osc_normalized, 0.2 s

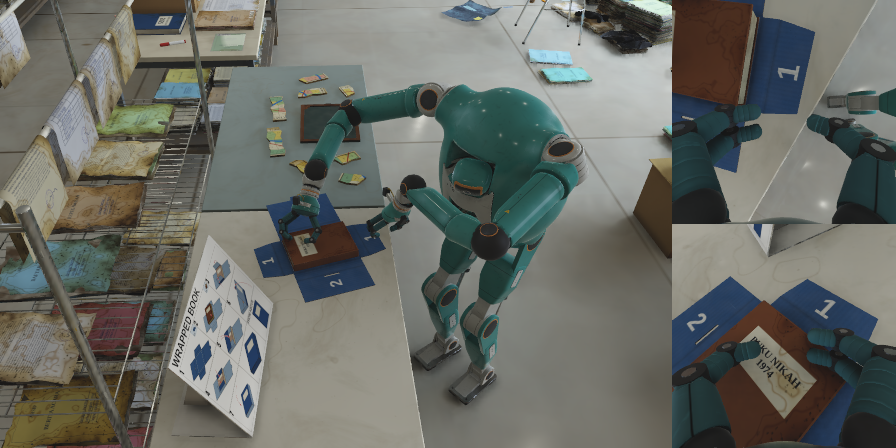R 572 -276 49, 65 40 -65, 46 -88 -10, 46, tips 0 -32 130, 12 31 131, -12 31 131. L 351 -121 77, 8 -39 -92, -97 18 -16, 46, tips 0 33 135, 12 -30 131, -12 -30 130. Base. Camera 1323 889 1277, -47 -61 -64, -79 62 -1

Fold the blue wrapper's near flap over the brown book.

[0.000, -0.006, -0.034, 0.000, 0.000, 0.000, 0.26, 0.000, 0.000, 0.000, 0.000, 0.000, 0.000, 0.000, 0.000, 0.000, -0.015, -0.090, -0.109, 0.024, 0.000, -0.189, 0.31, 0.000, -0.051, -0.034, 0.000, 0.019, -0.002, 0.000, 0.017, 0.004, 0.000, 0.000, 0.000]
